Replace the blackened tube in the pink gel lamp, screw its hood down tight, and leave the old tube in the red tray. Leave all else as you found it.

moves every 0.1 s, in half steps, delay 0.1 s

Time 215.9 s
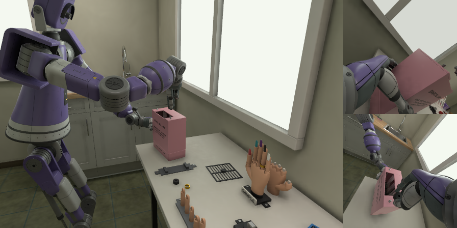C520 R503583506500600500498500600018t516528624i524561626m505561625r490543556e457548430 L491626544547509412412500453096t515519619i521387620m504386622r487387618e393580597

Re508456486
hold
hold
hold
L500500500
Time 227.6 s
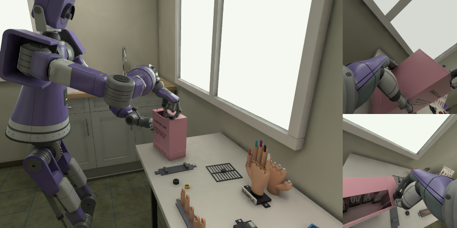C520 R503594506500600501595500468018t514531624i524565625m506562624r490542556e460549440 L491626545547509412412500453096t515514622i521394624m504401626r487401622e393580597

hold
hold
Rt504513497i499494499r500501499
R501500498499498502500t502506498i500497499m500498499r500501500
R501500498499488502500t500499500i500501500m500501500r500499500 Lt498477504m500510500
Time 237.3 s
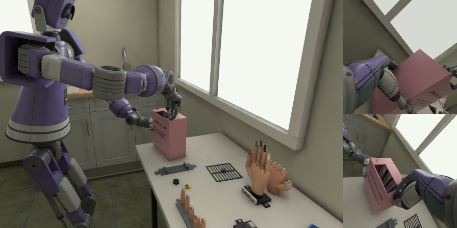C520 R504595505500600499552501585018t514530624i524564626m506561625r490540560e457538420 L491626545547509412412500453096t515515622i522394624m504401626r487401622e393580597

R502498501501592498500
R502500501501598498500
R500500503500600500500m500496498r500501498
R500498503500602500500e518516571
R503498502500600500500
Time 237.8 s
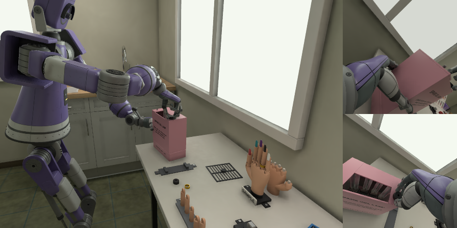C520 R504595505499600500598500519018t514530624i524563626m506561625r490542557e458542425 L491626545547509412412500453096t515515622i522394624m504401626r487401622e393580597

R502500501498602499500r500501499
R499500502497592500500e512512587
R499500502497556500500
hold
hold
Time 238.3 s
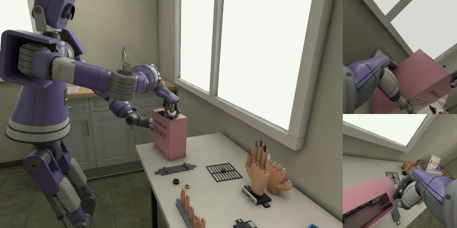C520 R504595506500600500588500452018t514530624i524563626m506561625r490543556e461545444 L491626545547509412412500453096t515515622i522394624m504401626r487401622e393580597

R500500500499496502500t505514496i498492498m500496499
R500500500499486502500t502506499i499496499m500498500
R502500501499454502500t500499500i501500500m500501500
R502500501499420502500i500501500
R500500500500400500500t500499500i500502500m500502500e485482414
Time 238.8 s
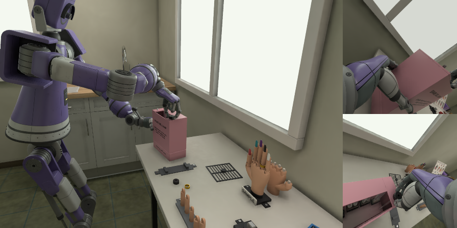C520 R504595506500600500596500473020t513528625i524564626m506562625r490543556e461544441 L491626545547509412412500453096t515515622i522394624m504401626r487401622e393580597

R498500499502400501500t500499500i500503500m500502500
R500500497502398501500t500497500i500504500m500504500
R501502498502398501500t500496500i500504500m500506500r500498504e485480441
R501500498500404500500t501498500r500497506
R501500498500412500500r500498508e497476480
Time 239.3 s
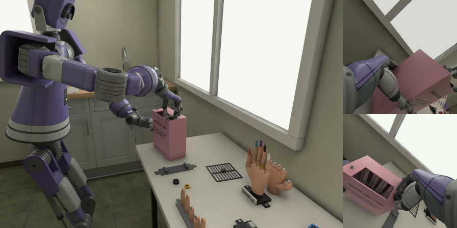C520 R504595506500600500581500558030t514524625i524569626m506568625r490541558e457540422 L491626545547509412412500453096t515515622i522394624m504401626r487401622e393580597

R501498498502416501500m501500500
R503498500502418501500m501500500r500500504 Lt499478504i498521505r500503500
R502500501502416501500
R502500501500412500500r500500502
R500500500500406500500
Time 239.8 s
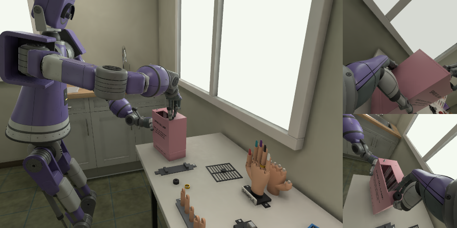C520 R504595505500600500519500598031t515524625i524570626m507569625r490540565e457538422 L491626545547509412412500453096t515515622i521395624m504401626r487401622e393580597

R499500502500402500500
R499500502500406500500
R499500502500440500500
R499498502500474500500
hold
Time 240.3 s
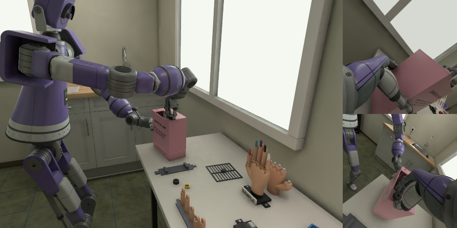C520 R504595506500600501452499588031t515524625i524570626m507569625r490540566e462541440 L491626545547509412412500453096t515515622i521395624m504401626r487401622e393580597

R501500498
hold
Rt500504499i500495499m500497500
R500500500500502500500t500507499i500493499m500495500
R500500500500504500500t500506500i500494500
R501500498500504500500i499500500m500495500
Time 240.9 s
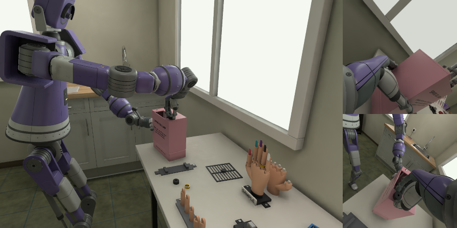C520 R504595506500600500452499588023t515528624i524565625m507566625r490540566e462541441 L491626545547509412412500453096t515515622i521395624m504401626r487401622e393580597

R501500498500506500500t500498500m500495500e501492491
R500502500500508500500t501500500i499498500m500499500
R500500500500514500500t501506498i500494499m500498499r500500499
R501502498498544499500t501512497i500492498m499496497r500500497
R501502498498578499500
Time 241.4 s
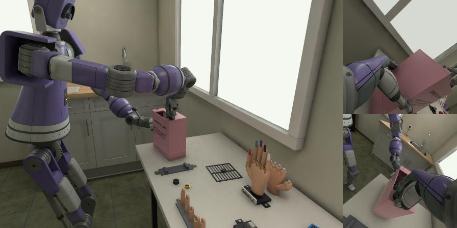C520 R504595506500600500461500592020t515529624i524564626m507563625r490540566e462540439 L491626545547509412412500453096t515515622i521395624m504401626r487401622e393580597

R500500497500594500500r500500497
R500500497503594500500t503512497i498492498m500495499r500500497e482476431
R500500500503588500500t503513497
R500500500503584500500i498491498r500500497e490482469
R499500502500580500500t503513496m500495498r500501497
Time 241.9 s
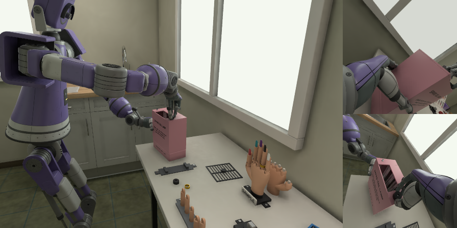C520 R504595505500600500538500593018t514530624i524564625m506562625r490540561e457536421 L491626545547509412412500453096t515515622i521395624m504401626r487401622e393580597

R499500502500584500500
R500500500500588500500t504514496r500501497 Lt499479504i500521505r500504501
R502500501500592500500
R502500501500598500500
R502500501500602500500t505514496m500496498r500501499
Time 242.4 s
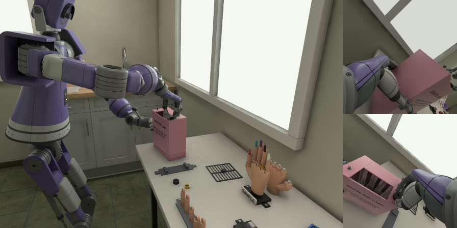C520 R504595505500600500592500540018t513530624i524563626m506562625r490541557e458538422 L491626545547509412412500453096t515515622i521394624m504402626r487401622e393580597

R502500501498602499500e520514580
R503500502498602499500
R502500501498594499500 Lr500502500
R502500501499562502500
R500500500499526502500
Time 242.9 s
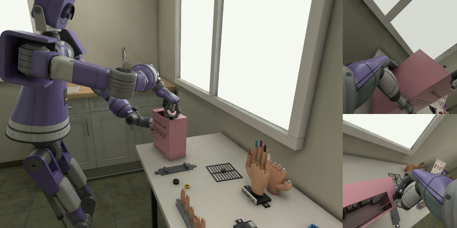C520 R504595505500600501590500457018t513529624i524563626m506561624r490542556e461542441 L491626545547509412412500453096t515515622i521394624m504402626r487401622e393580597

R500500500
Ri498492497m500497499r500501500
hold
Rt504511497i499494498m500498499
R502500501499496502500t501504500i500498500m500499500
